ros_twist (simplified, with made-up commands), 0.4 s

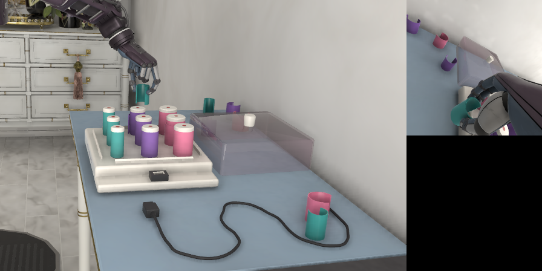R 460 -330 125, 0 0 -100, 85 -52 0, 26, tips 13 18 104, 20 58 105, 5 57 105, -9 35 48, -18 34 43. Base. Camera 249 -1611 418, 27 92 -30, 96 -26 7

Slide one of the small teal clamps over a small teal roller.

twist: {linear: {x: -0.141, y: -0.154, z: 0.050}, angular: {x: 0.00, y: -0.01, z: 0.04}}
gripper: {position: 0.012}
thumb: {thumb_x: 0.000, thumb_y: 0.000, thumb_z: 0.000}
index: {index_x: 0.000, index_y: 0.000, index_z: 0.000}
middle: {middle_x: 0.000, middle_y: 0.000, middle_z: 0.000}
ring: {ring_x: 0.000, ring_y: 0.000, ring_z: 0.000}
little: {little_x: 0.000, little_y: 0.000, little_z: 0.000}
cmd_vel: {linear: {x: 0.000, y: 0.000}, angular: {z: 0.000}}
